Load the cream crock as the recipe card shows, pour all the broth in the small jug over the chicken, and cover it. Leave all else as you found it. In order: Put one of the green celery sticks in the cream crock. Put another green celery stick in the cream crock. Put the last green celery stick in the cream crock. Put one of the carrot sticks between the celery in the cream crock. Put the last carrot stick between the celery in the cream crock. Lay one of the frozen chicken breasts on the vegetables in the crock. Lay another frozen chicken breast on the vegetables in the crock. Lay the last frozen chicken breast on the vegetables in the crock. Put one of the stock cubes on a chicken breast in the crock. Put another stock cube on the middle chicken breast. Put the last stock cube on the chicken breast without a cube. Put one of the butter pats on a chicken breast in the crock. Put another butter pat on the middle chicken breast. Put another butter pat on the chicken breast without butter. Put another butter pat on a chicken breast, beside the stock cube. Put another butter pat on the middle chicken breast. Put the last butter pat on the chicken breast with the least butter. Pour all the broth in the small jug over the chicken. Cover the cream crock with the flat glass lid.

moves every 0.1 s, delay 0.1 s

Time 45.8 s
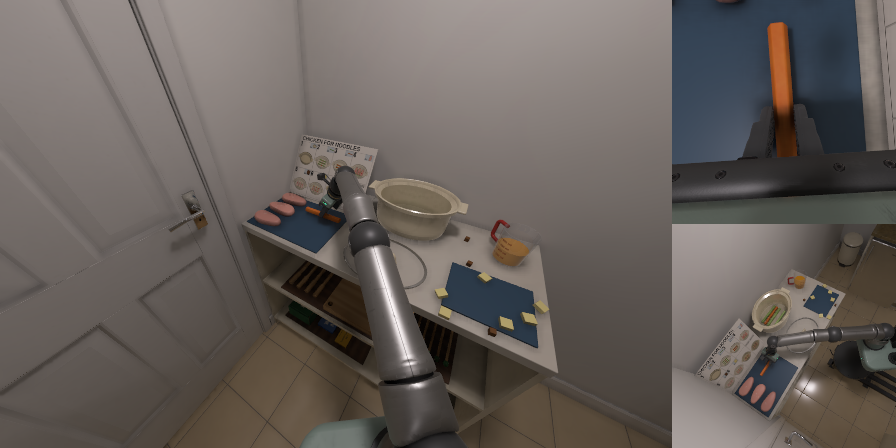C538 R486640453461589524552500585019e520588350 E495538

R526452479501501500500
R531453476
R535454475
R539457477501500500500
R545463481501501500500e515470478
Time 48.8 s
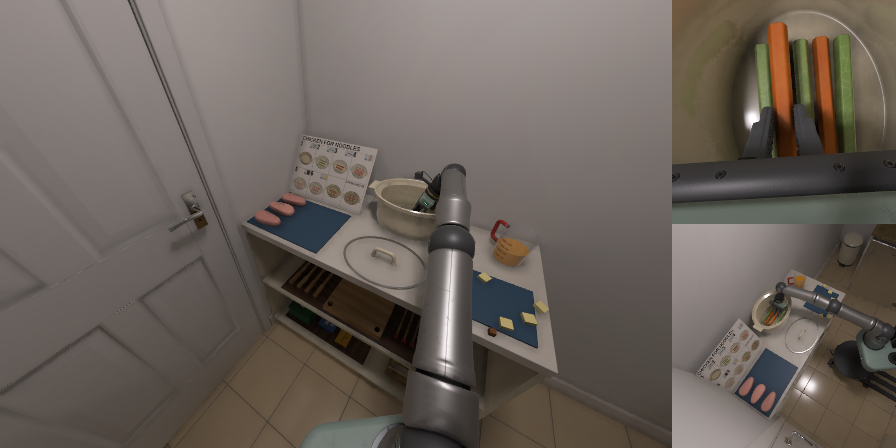C538 R577636441459589521552504585019e566587345 E495538

R501517500499500500505
hold
R500501500
R500500500
hold
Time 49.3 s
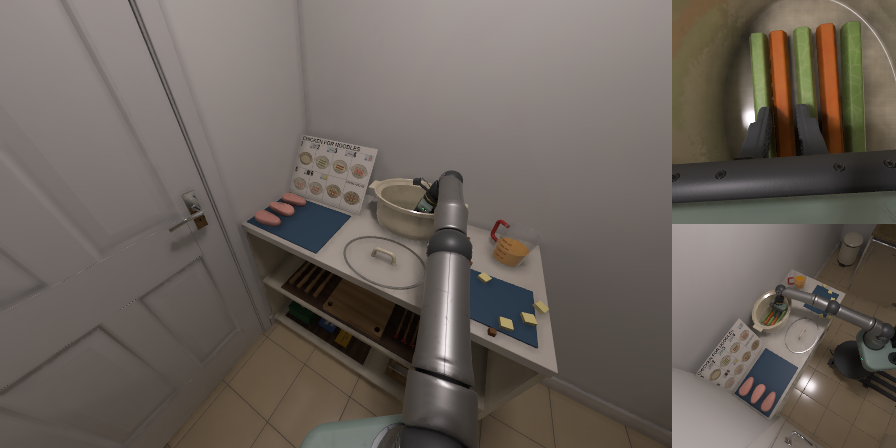C538 R577641441459589520552505585024e567591346 E495538

hold
hold
R500492500
R500481500501500500500
R500465500503501499500
R500451500505503499500
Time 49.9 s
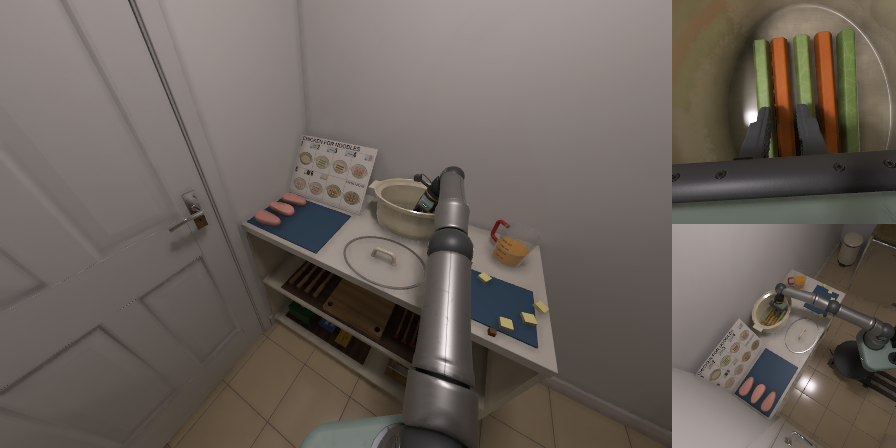C538 R577637441459589520552504585024e567590346 E495538

R498443500506503499500
R493441501507503500500
R477448504507503502500
R461458506506502504500
R449470508505500506500
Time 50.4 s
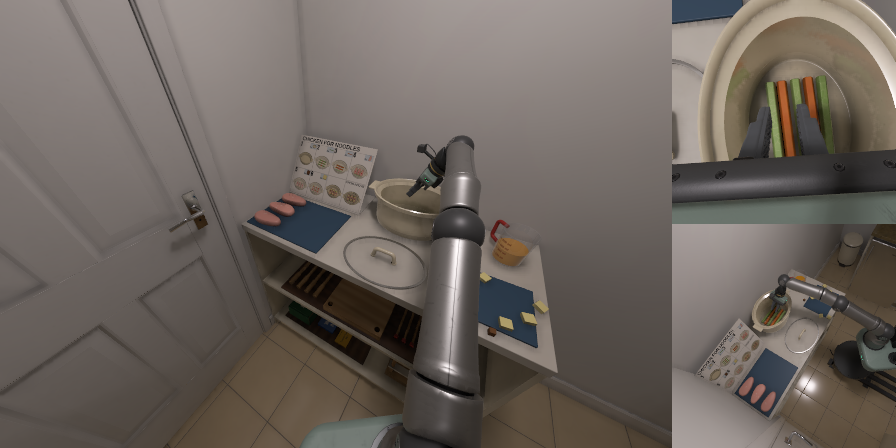C538 R570606443460585534557494582024e563571340 E495538

R443480509504500507540
R439489510504500507540
R438498510504500507540
R440507509504500508540
R442515509504500508540
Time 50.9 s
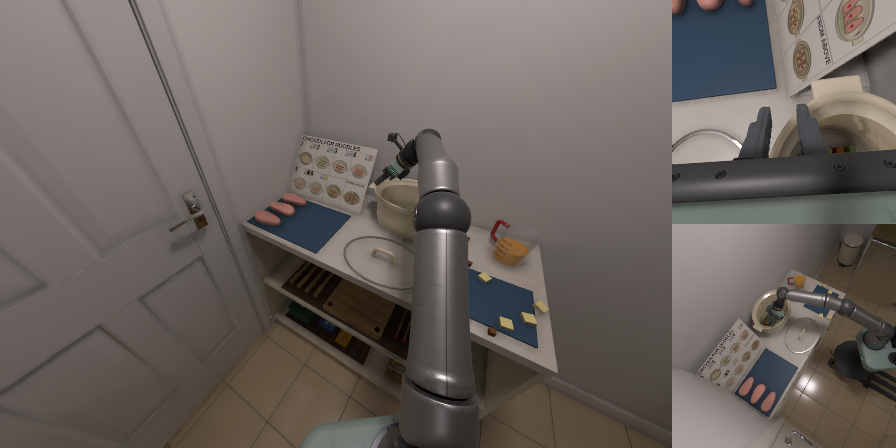C538 R537599448449576541558495581025e549560336 E495538

R443520509504500507540
R443522508504499507518e479500502
R444523508504499507500
R445523509504500507500
R444523509504500507500
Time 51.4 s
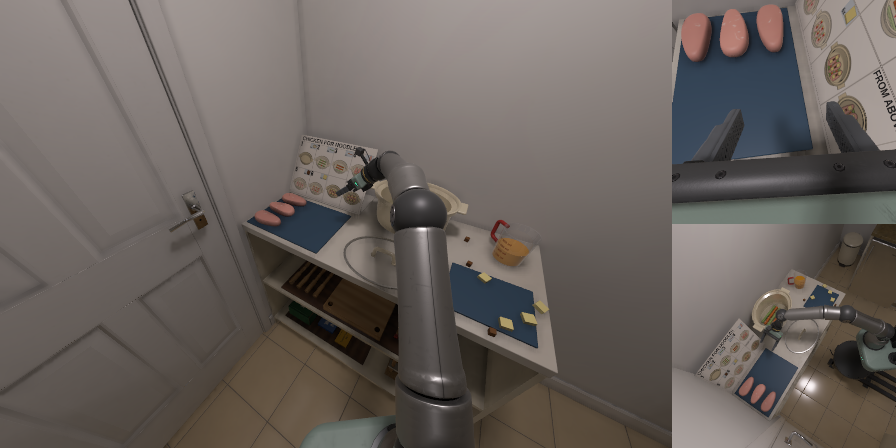C538 R505610453439565545558497582082e538558336 E495538

R444523508504500507500
R444523508504500507500
R444522508504500507500
R444522508504500507500
R445522508504500507500
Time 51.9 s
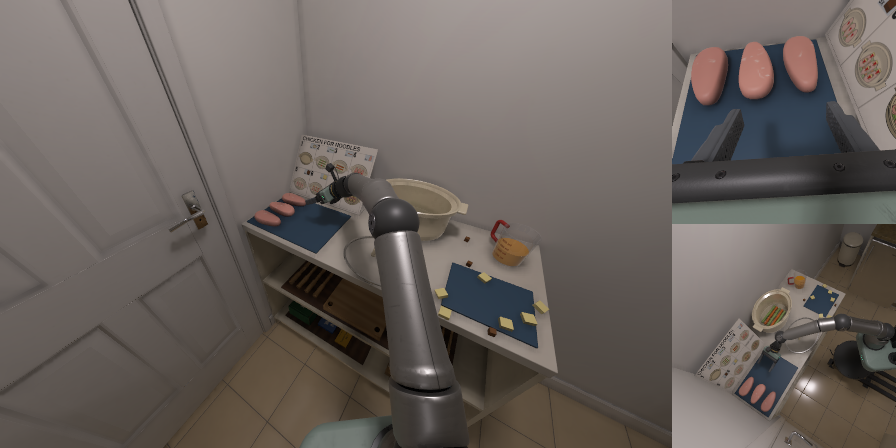C538 R477622457432554549558499582082e529567342 E495538

R447521508504500507500
R451519508504500506500
R465514506503500505500
R478509503502500503500
R491503501
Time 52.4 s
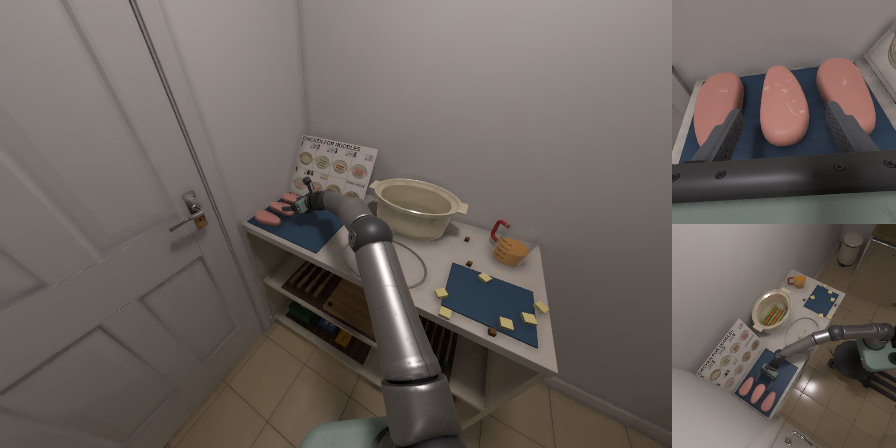C538 R449633461426542552558500582082e520582348 E495538

R497501500
hold
hold
R496505503
R491511507
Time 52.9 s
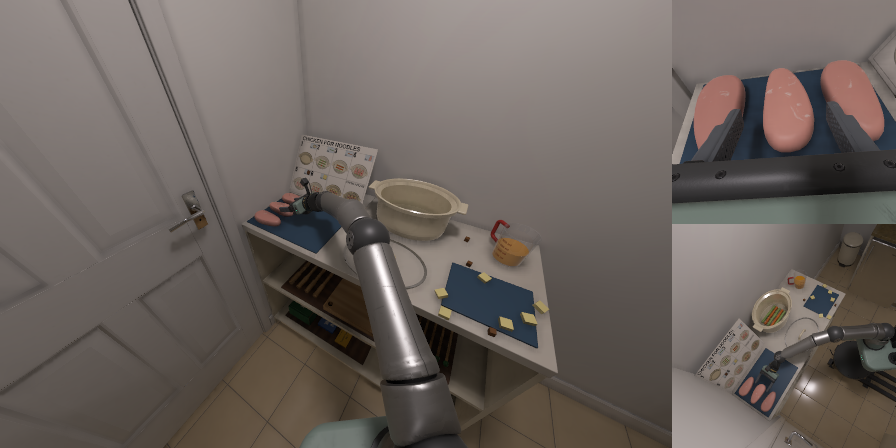C538 R447634462426541553558500582082e519584349 E495538

R486518510
R484519511
R486518510
R489513508
R494506504
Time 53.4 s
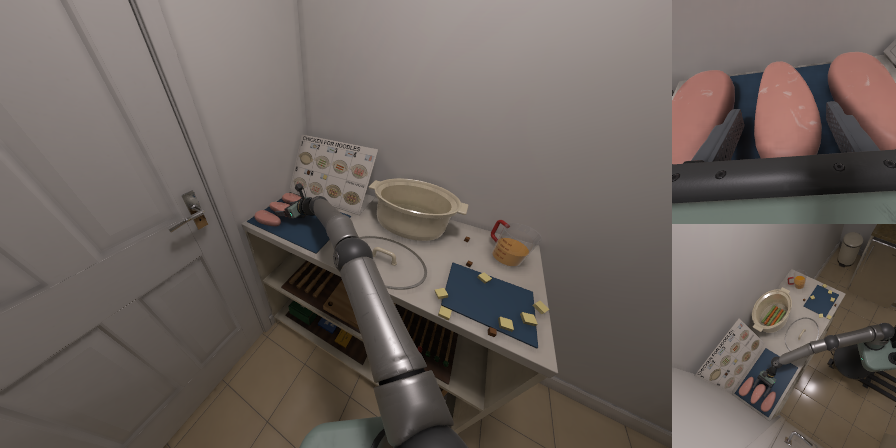C538 R440643467426541552558500582082e511602351 E495538

hold
hold
R500501501500500501460
R500500501500500501460
R500500500500500500460
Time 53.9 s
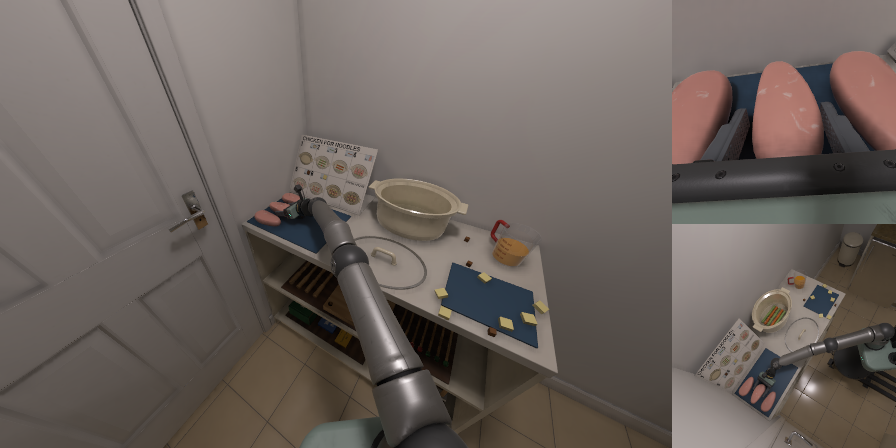C538 R439644468425541553558500582064e509608351 E495538

R500500500500500500490
R500500500500500500490
R500500500500500500490
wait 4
R503500497500499499500
R506500493500497499500
R511499488499494498500
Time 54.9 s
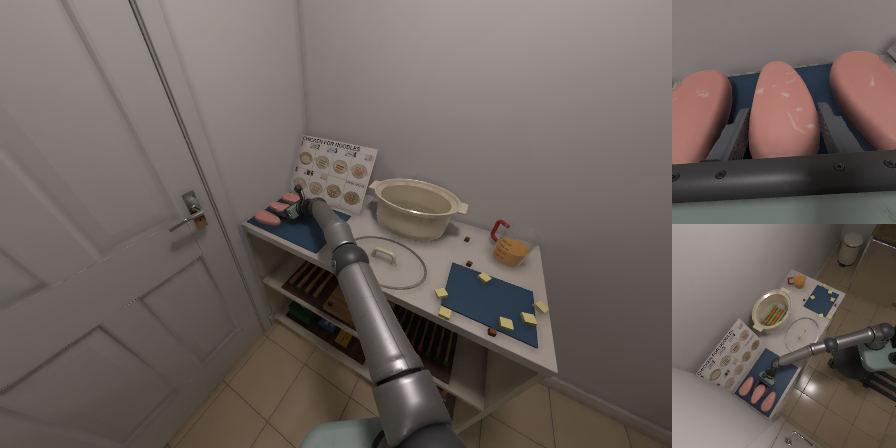C538 R439644467425541552557500582064e510606351 E495538

R515499484498491498500
R519499479498489497500
R522500475499487498500
R523499473499486499500
R524499474499486499500
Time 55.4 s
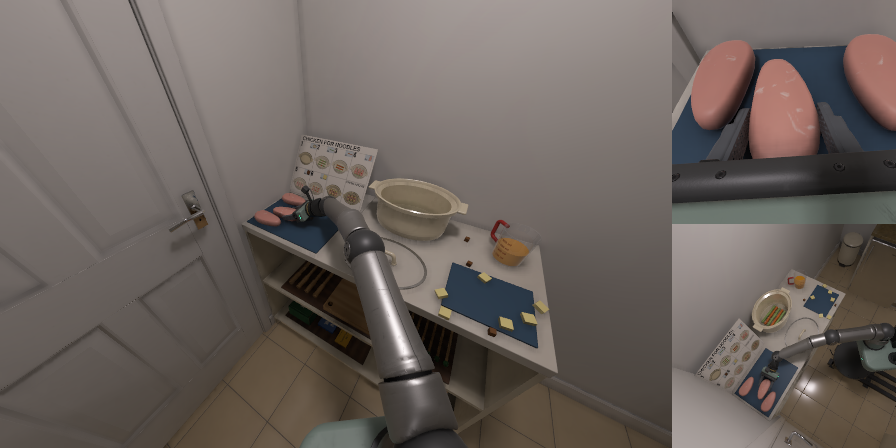C538 R448644457419545538542500591064e519594351 E495538

R524499473500486500500
R524499473500486501500
R524499473500486501500
R524499474500486502500
R523499476500487503500
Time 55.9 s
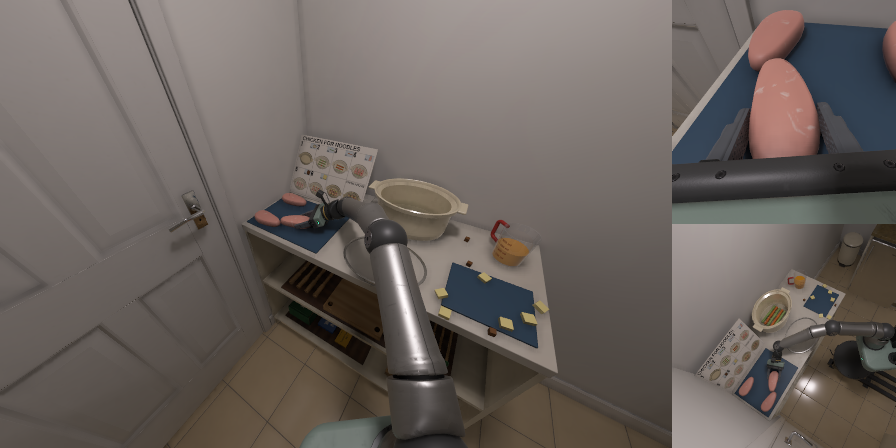C538 R461644442412545515517500599064e531586350 E495538

R519499479500489503500
R514500485500492502500
R508501491500495502518
R503501496
hold
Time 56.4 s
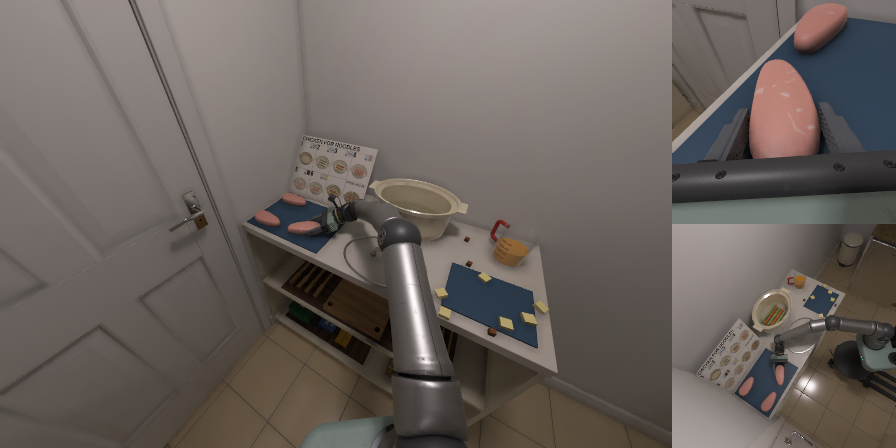C538 R470644432409541499499500600080e538586350 E495538

hold
hold
hold
R500500500500500495500
R500499500501500489500
R498497500501499479500
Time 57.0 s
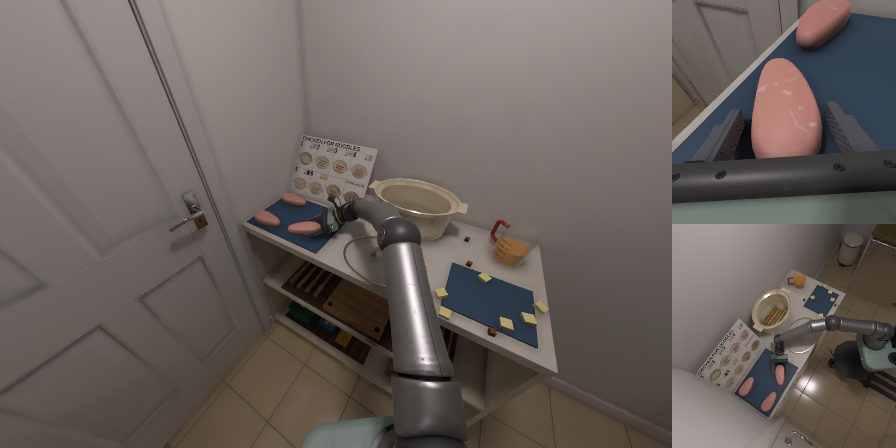C538 R470644432411545499499500600082e537585350 E495538

R498497500501499471500
R498496501502499466500
R500497501502498463500
R499499501501498464500
R500501501501499467500
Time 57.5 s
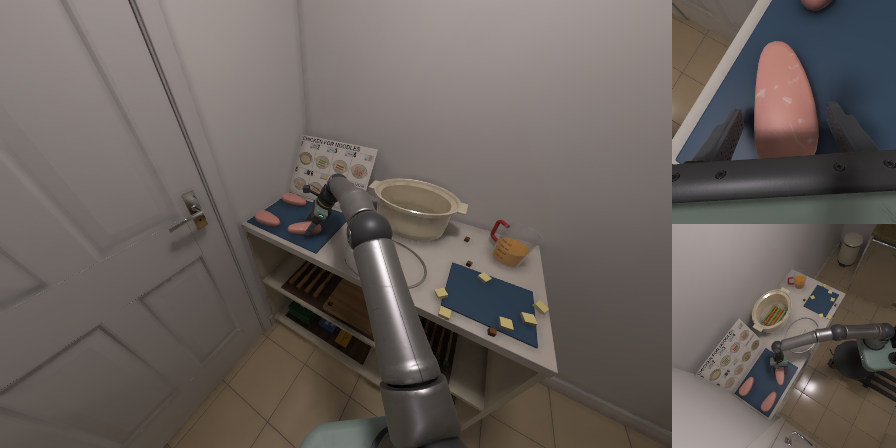C538 R470643432451587498495499600082e518577346 E495538

R500504500501499477500
R499507499500499488500
R501505500500500495500
R499503500500500498477
hold
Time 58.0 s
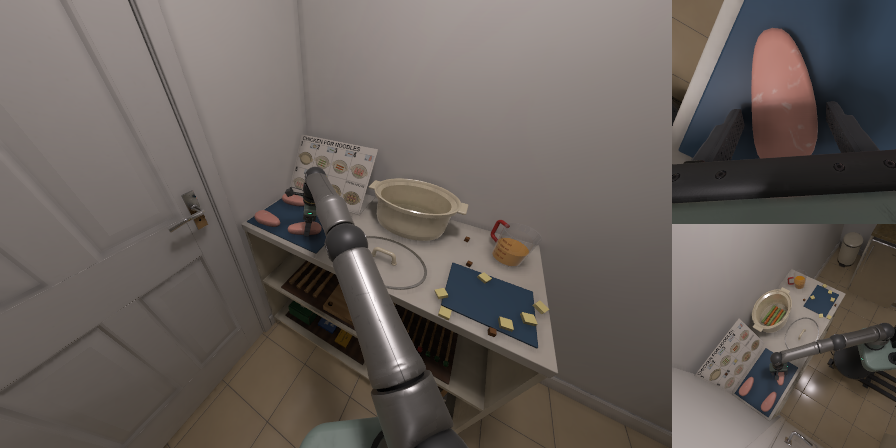C538 R470644432479598499494500600077e506586346 E495538

hold
hold
R500500500500500500493
hold
R500500500500500500504
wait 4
R501492500500499500500
R503482501501497500500
R512470503505486500500
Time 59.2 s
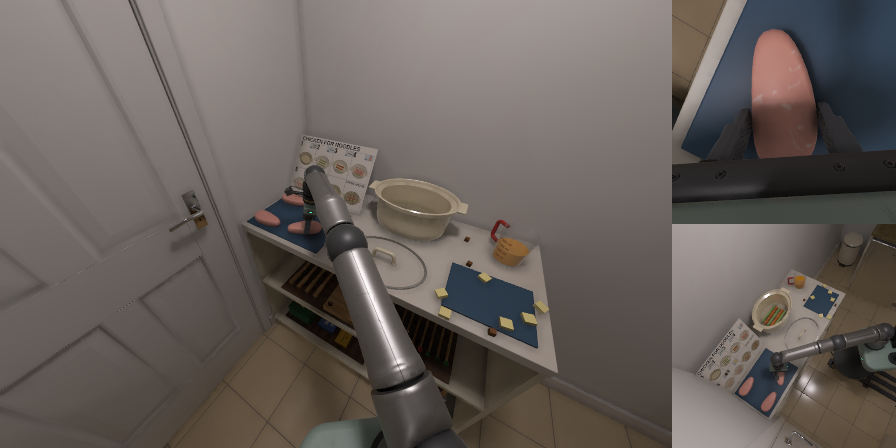C538 R470642432480598499493500600064e506587346 E495538

R522463505509474499500
R530462506512466498500
R533465508514461496500
R535466508514458495500
R535467508514458494500
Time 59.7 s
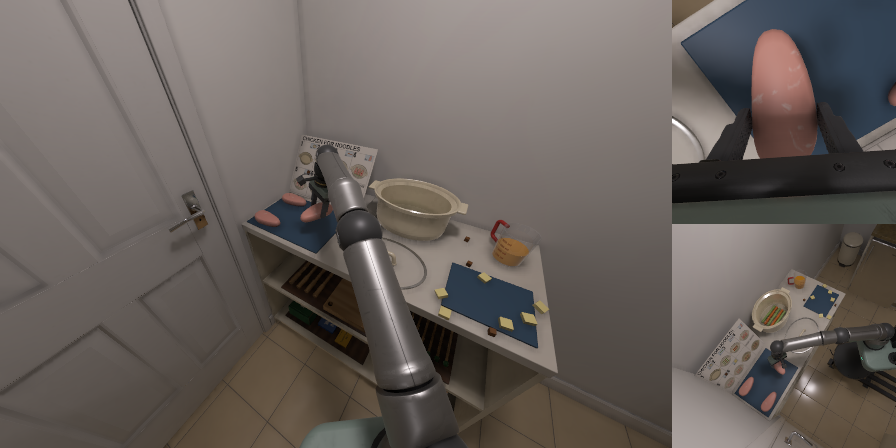C538 R484623436482598508439483577064e512575344 E495538

R535467508514458493500
R534467507513459492500
R535469508513459491500
R535472508512458490500
R535476508511459489500
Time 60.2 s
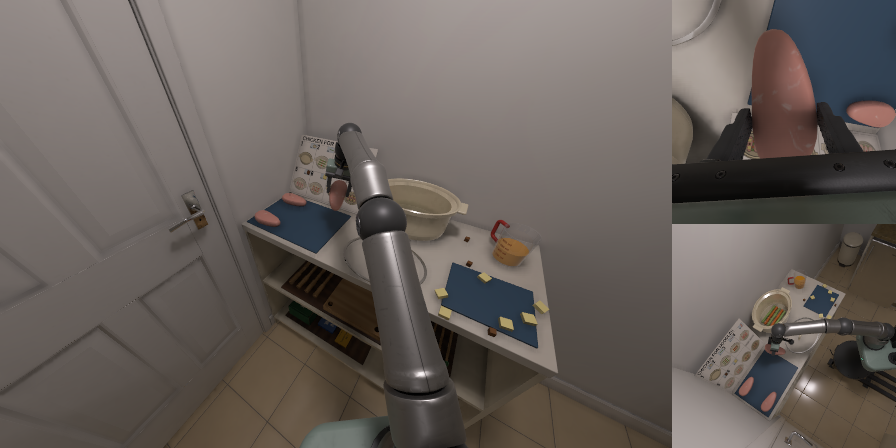C538 R504605440485597520401484503064e522565340 E495538

R535481509511459488500
R535485508511459487500
R535488508510459487500
R534492509509459486500
R535496509509459485500
